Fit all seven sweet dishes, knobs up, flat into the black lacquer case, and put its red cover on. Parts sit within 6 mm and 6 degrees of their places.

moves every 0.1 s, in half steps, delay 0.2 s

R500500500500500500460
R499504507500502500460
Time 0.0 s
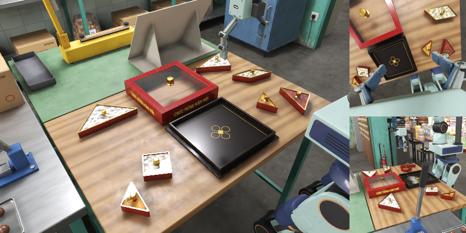C539 R551600453500600500585500552138e603479404

R498510520500506500460
R499518540500514500460
R498524558501520501460
R496532575501524501460
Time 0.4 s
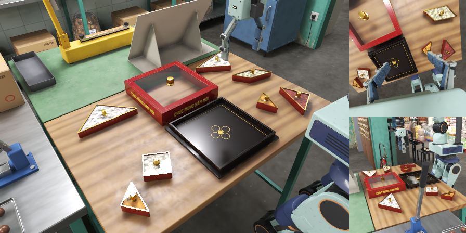C539 R551602456500600500587500549112e601480406

R496538589503528500460
R495542596503532500468
R494544598504532501500
R495544599504532501500
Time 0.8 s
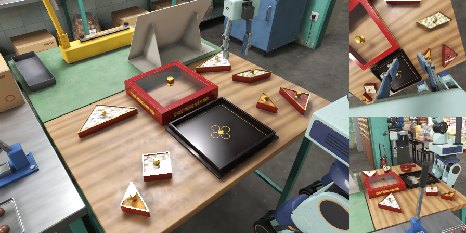C539 R550609473500600501595500531054e594486416

R495542599504532501500
R495542599504532501500
R495542596504532501500
R495542599504534501500
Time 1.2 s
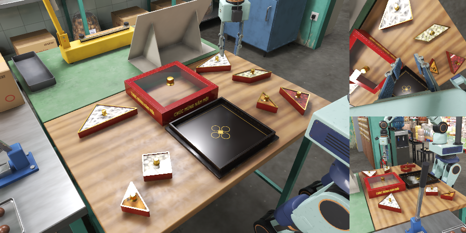C539 R548619495500600502600500507044e586497430

R494542598504534501500
R495542596504532501500
R493544595504532501500
R493542589506528500500
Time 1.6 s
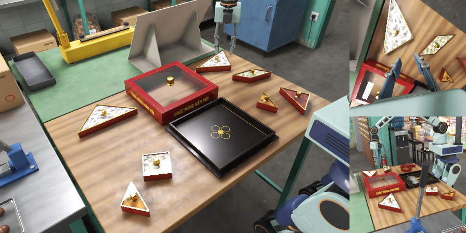C539 R547628517501600503598500482044e580513444

R496538575504524498500
R496528554503518500500
R498522537503512503500
R498516523503508503500
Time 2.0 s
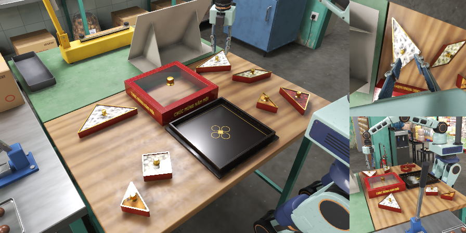C539 R546637534503600504593499462044e578534455

R498512511
R497508506
hold
hold
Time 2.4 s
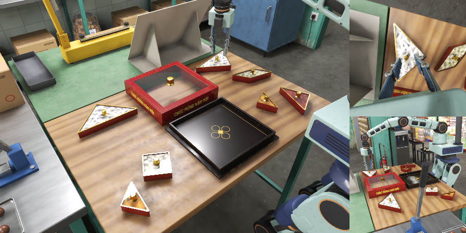C539 R546640539502600505591500458044e579543459

hold
hold
R494506500
R489512500501500499493
R492522500
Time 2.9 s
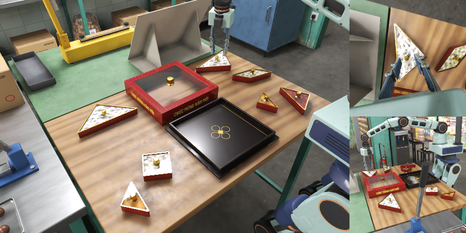C539 R546640539502600505591500458044e579543459

R497526500500500500489
R500526500
R500520500
R499510501
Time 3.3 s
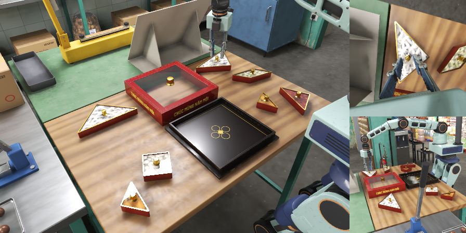C539 R544644539503600506591500458031e578547460

hold
hold
R500500500500500500470
hold
